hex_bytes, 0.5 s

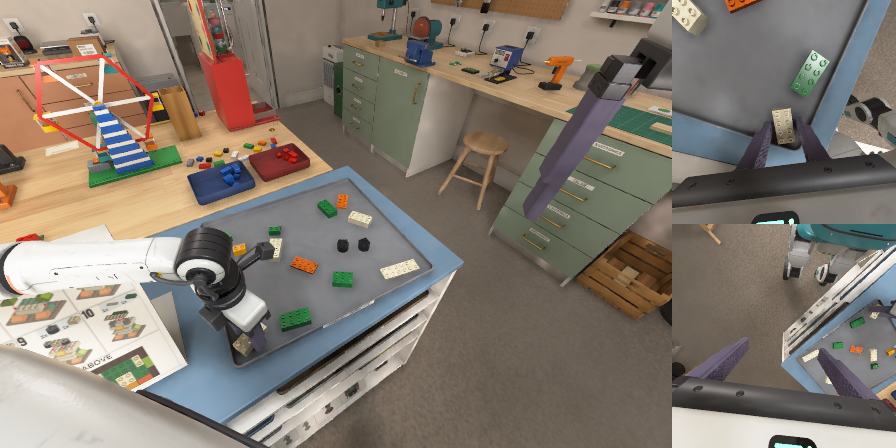R 269 179 183, 0 100 0, -94 0 34, 128. L -174 542 223, 0 100 0, 83 0 -55, 45. Base. Head 20 45. Camera 1367, 0 71 71, 100 0 0

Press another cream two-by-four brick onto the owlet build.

8008008008008008000008018007FC7F88067FBFFB800800800800800
